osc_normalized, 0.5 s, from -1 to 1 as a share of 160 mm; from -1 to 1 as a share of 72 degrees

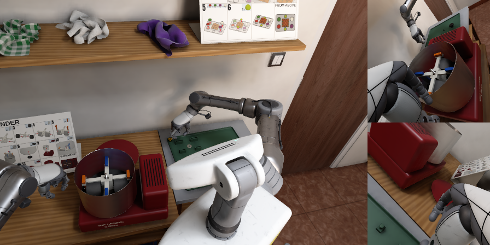R 593 -426 945, 0 3 -100, 27 96 3, 21, tips 15 25 122, 17 77 124, 6 47 80, -11 44 72. L 552 194 1127, 9 1 -100, -13 99 0, 10, tips 15 -32 134, 16 -70 136, 7 -46 80, -11 -43 71. Base. Camera -50 270 1915, 49 -55 -67, -69 -72 7

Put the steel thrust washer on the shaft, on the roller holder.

[0.023, -0.453, -0.522, 0.000, -0.001, -0.116, 0.60, 0.000, 0.000, 0.000, 0.000, 0.000, 0.000, 0.000, 0.000, 0.000, 0.000, 0.000, 0.000, 0.000, -0.002, 0.000, 0.000, 0.000, 0.000, 0.79, 0.000, 0.000, 0.000, 0.000, 0.000, 0.000, 0.000, 0.000, 0.000, 0.000, 0.000, 0.000, 0.000, 0.000, 0.000]
